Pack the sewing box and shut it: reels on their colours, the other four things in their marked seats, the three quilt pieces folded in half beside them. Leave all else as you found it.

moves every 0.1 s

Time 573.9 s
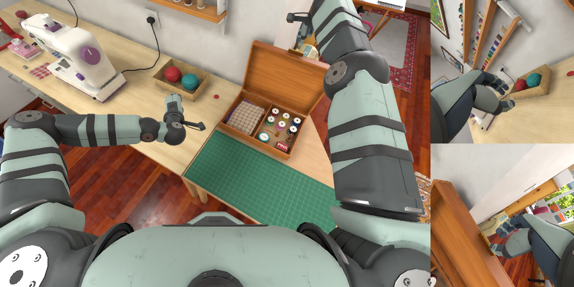C562 R583599409502600504528496596022t513522604i520557605m506557606r491534556e566555311 L469631362494582557521557421022t513478604i520443605m505443605r492466556e409580298 E500562

R501500495
hold
hold
R499502496t500501500m500499500
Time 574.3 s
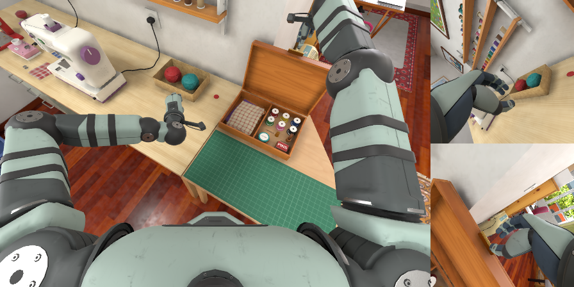C562 R583599409502600504528496596022t513522604i520557605m506557606r491534556e567554311 L470631363494582557521557421022t513478604i520443605m505443605r492466556e409580298 E500562

R500505496t500503500i500497500m500497500
R501508496t500505499i500498500m500497499r500500499
R500511496499500501500t500501500i500499500m500498500r501500500
R500511496m500499500
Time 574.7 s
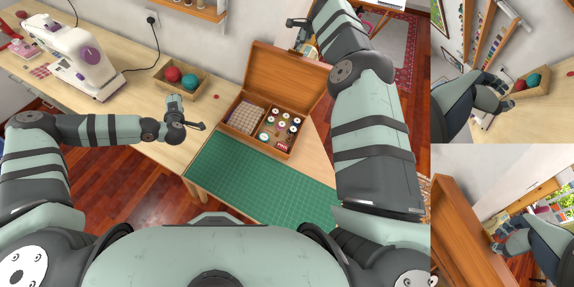C562 R583604409501600503528497596017t513525604i520555605m506554605r492534555e567555311 L470631363494582558521557421022t513478604i520443605m505443605r492466556e409580298 E500562

R500510496t500505499i499497499m500496499r500500499
R500507496t500500501i500499500m499500500r499500500
R500504496t500503499i500499500m500499499
R500502496t500498501m500502501r500500501
